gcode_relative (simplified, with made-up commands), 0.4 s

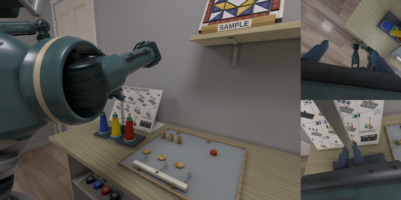R 577 -86 1036, 74 -24 -63, -31 -95 -1, 14. L 494 308 1231, 0 0 -100, 0 -100 0, 110. Base. Camera -224 -430 1217, 96 20 -22, 20 -98 -1

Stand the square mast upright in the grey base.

T1 G91 G1 X1.0 Y0.7 Z-5.5 A0.0 B0.0 C0.0 S0.5
